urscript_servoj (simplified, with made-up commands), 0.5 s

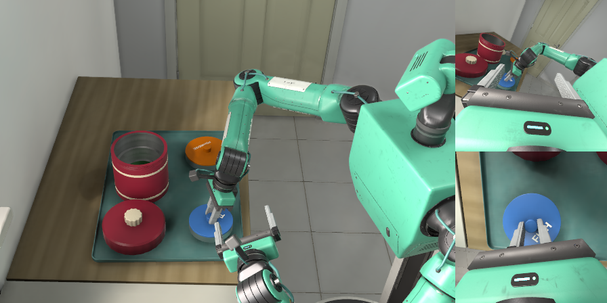R joints 62 57 -75 125 -121 85 66, 508 -246 943, 26 0 -96, 0 -100 0, 27. L joints 40 17 -18 110 -73 78 -17, 515 24 1215, -17 -98 -8, -93 13 34, 110. Torso joints 687. Base. Camera 838 826 2169, -25 -71 -66, -95 30 4
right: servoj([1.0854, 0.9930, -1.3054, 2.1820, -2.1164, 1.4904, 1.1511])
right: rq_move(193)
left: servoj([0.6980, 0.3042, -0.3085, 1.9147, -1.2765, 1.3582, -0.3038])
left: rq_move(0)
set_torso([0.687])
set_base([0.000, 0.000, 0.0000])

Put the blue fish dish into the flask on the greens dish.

right: servoj([1.2652, 1.0309, -1.1954, 2.1388, -1.8966, 1.6395, 1.1315])
right: rq_move(255)
left: servoj([0.6986, 0.3043, -0.3084, 1.9157, -1.2765, 1.3579, -0.3026])
set_base([0.000, 0.000, -0.0002])
